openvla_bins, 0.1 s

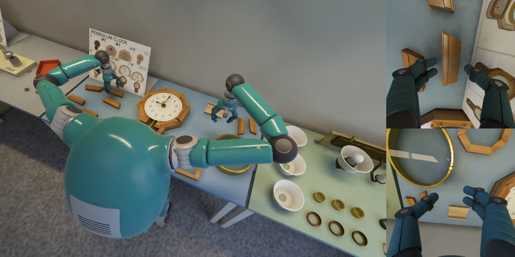R 145 -45 904, -8 57 82, -98 -21 5, 47, tips 0 -32 146, 12 32 147, -12 32 147. L -512 -258 1184, -8 56 82, 39 -74 54, 52, tips 0 35 145, 12 -34 146, -12 -33 147. Base. Camera 907, 7 -56 -82

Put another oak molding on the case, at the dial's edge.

128 128 128 128 128 128 96 128 128 128 128 128 128 128 128 128 127 131 132 128 128 128 106 128 128 128 128 128 128 128 128 128 128 128 128
